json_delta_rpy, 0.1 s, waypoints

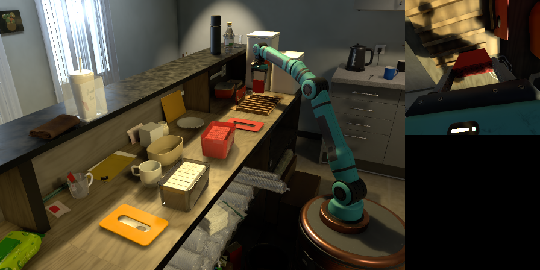R 772 -508 140, 0 0 -100, 100 -1 0, 82. Base. Camera 90 1648 774, 42 -80 -43, -89 -46 -2

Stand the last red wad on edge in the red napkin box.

{"arm": {"position": {"x": 0.3, "y": 46.0, "z": 34.8}, "rotation": {"roll": -0.1, "pitch": -0.1, "yaw": 0.0}, "grip": 0.73}, "base": {"forward": -0.1, "left": 0.1, "turn_left": 0.0}}
